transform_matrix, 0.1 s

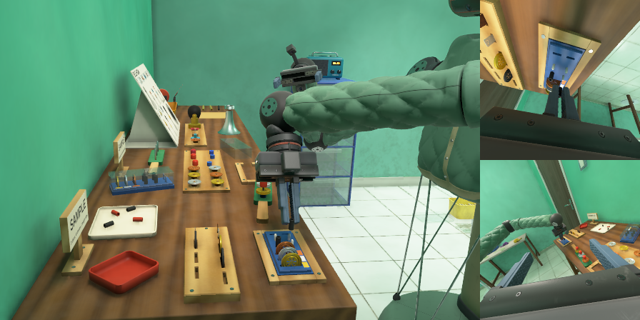R 595 -92 260, 38 92 -7, 90 -39 -19, 110. L 748 435 66, 3 56 -83, -100 1 -3, 8. Base. Camera 961 1151 383, -16 -95 -27, -99 16 2
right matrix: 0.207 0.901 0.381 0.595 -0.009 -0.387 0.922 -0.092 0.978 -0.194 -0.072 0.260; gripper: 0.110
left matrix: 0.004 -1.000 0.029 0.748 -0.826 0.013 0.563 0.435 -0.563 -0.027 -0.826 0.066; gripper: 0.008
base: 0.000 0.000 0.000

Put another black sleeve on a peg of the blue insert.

right matrix: 0.207 0.901 0.381 0.596 -0.009 -0.387 0.922 -0.092 0.978 -0.194 -0.072 0.260
left matrix: -0.037 -0.999 0.020 0.745 -0.818 0.042 0.573 0.439 -0.574 0.005 -0.819 0.054; gripper: 0.000
